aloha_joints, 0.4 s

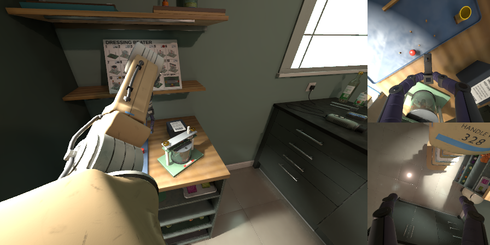R joints 170 19 -118 103 -84 71 68, 256 -202 425, 0 0 -100, 0 100 0, 126, tips 0 -74 146, 0 74 147. L joints 134 45 108 72 47 42 6, 202 721 138, 0 0 -100, 71 70 0, 13, tips 0 15 145, 0 -15 146. Torso joints 534. Base. Head 61 31. Camera 61 82 567, 42 75 -52, 87 -49 0
[2.336, 0.783, 1.887, 1.258, 0.823, 0.728, 0.099, 0.11, 0.000, 0.015, 0.145, 0.000, -0.015, 0.146, 2.961, 0.331, -2.067, 1.805, -1.470, 1.242, 1.182, 1.00, 0.000, -0.074, 0.146, 0.000, 0.074, 0.147, 0.534, 0.000, 0.000, 0.000, 1.060, 0.543]

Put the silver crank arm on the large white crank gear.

[2.297, 0.637, 1.830, 1.291, 1.014, 0.718, -0.232, 0.00, 0.000, -0.007, 0.134, 0.000, 0.017, 0.128, 2.962, 0.332, -2.066, 1.805, -1.470, 1.242, 1.183, 1.00, 0.000, -0.074, 0.146, 0.000, 0.074, 0.147, 0.534, 0.000, 0.000, 0.000, 1.060, 0.540]
